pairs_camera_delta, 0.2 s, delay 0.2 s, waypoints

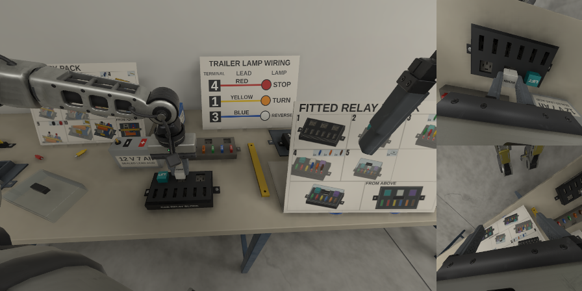R 231 10 169, 0 73 68, -94 -24 25, 110. L -112 73 473, 0 74 68, -100 3 -3, 26. Base. Camera 448, 0 -73 -68

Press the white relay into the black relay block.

R: position x=+0 y=+0 z=+0 | L: position x=+0 y=+11 z=+9 rotation rx=+0.2 ry=+0.1 rz=+0.0 grip=-10 | base forward=+0 left=+0 turn_left=+0.0
